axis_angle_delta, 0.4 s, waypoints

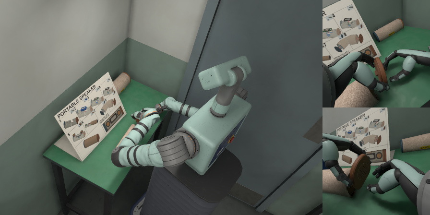R 416 -76 40, -20 86 -47, 97 23 0, 30, tips 13 18 105, 18 61 106, 4 61 105. L 406 -51 78, 5 -38 -92, -98 -21 4, 63, tips 12 -1 104, 18 -78 105, 4 -75 105. Base. Camera -180 784 1263, 34 -61 -72, -75 -63 18

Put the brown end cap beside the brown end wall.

right position: -0.2 0.8 -1.0; rotation: -0.37 0.76 -0.54 0.3; gripper: 3.0; thumb: 0.0 0.0 0.0; index: 0.0 0.0 0.0; middle: 0.0 0.0 0.0
left position: -0.1 1.2 -2.5; rotation: -0.22 0.73 0.65 18.8; gripper: 4.8; thumb: 0.0 -0.6 0.0; index: 0.0 0.6 0.0; middle: 0.0 0.0 0.0
base: 0.0 0.0 0.0
